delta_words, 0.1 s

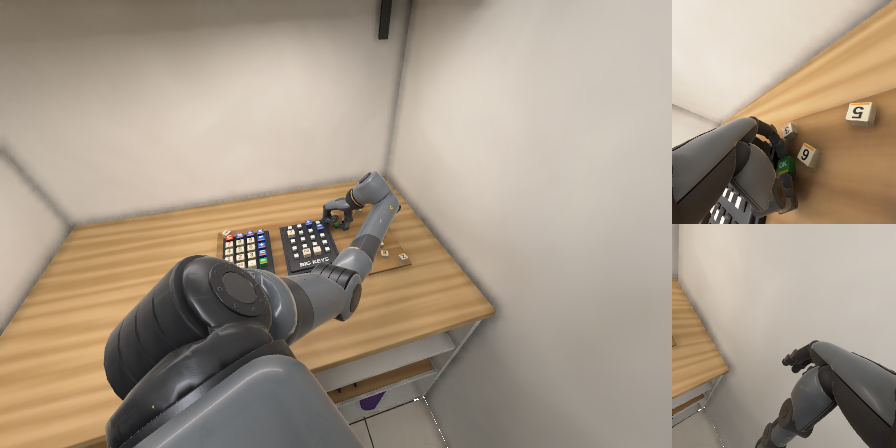R 339 199 133, 0 100 0, 77 0 64, 96, tips 17 -13 122, 29 106 123, 6 107 125, -18 107 121. L -3 591 649, -15 98 -15, 82 4 -57, 10, tips 17 -27 108, 25 -64 109, 6 -44 75, -13 -41 67. Base. Head 50 42. Camera 607, 0 67 75, 100 0 0

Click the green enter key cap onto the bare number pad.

R right 0 L left 1 down 2 tipaway 0 close 3t500498500i500505500m500500500r500500500 B500500500
